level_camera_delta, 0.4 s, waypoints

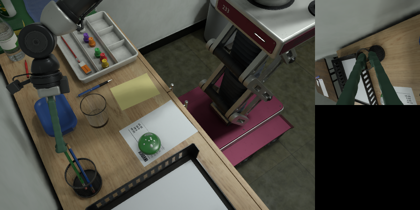R -244 643 299, 6 80 -59, -36 57 74, 5. Camera 799, 0 84 55, 100 0 0

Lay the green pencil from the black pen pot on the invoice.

R498422515500501502495
